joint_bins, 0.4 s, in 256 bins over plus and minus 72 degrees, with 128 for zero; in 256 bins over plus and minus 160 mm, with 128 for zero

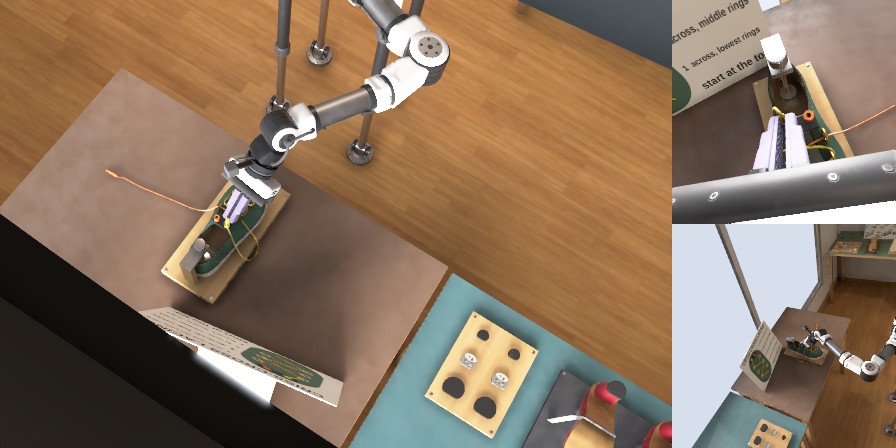R joints -72 90 87 107 110 54 -30, 853 128 151, 68 -13 -72, -19 -98 -1, 6. Torso joints 630. Base. Camera 1322 504 1699, -34 -10 -93, -48 87 8

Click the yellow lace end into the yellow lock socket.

129 127 129 128 130 128 127 1 128 128 128 128
